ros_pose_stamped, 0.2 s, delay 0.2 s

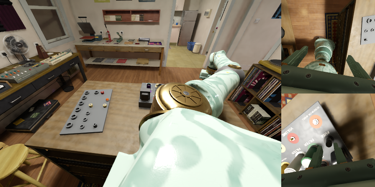R -170 -779 124, 0 -1 -100, -99 15 0, 31. L 409 13 376, 0 0 -100, 0 -100 0, 110. Base. Head -72 39. Camera 73 -74 548, 24 -74 -63, -95 -31 0
right_pose: {position: {x: -0.1702, y: -0.7787, z: 0.1243}, orientation: {x: 0.653, y: -0.757, z: 0.002, w: 0.002}}
right_gripper: {position: 0.0309}
left_pose: {position: {x: 0.4090, y: 0.0125, z: 0.3757}, orientation: {x: 1.000, y: 0.000, z: 0.001, w: 0.001}}
left_gripper: {position: 0.1100}
base: {forward: 0.0000, left: 0.0000, turn_left: 0.000}
head: {pan: -1.257, tilt: 0.682}

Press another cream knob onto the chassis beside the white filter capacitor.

right_pose: {position: {x: -0.1221, y: -0.7568, z: 0.2001}, orientation: {x: 0.653, y: -0.757, z: 0.002, w: 0.002}}
left_pose: {position: {x: 0.4091, y: 0.0130, z: 0.3755}, orientation: {x: 1.000, y: 0.000, z: 0.001, w: 0.001}}
base: {forward: 0.0000, left: 0.0001, turn_left: 0.000}
